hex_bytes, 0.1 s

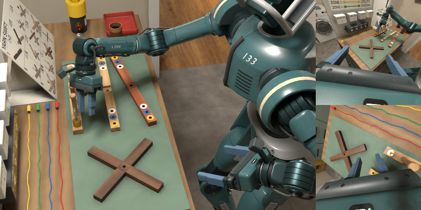R -236 1080 1122, -2 89 -45, -75 28 60, 41. L 138 891 740, -76 39 52, 60 11 79, 110. Base. Camera 1221, 0 69 73, 100 0 0

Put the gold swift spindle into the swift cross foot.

80F81D7E57BA7FE8DAA01800800800800800800000800800800
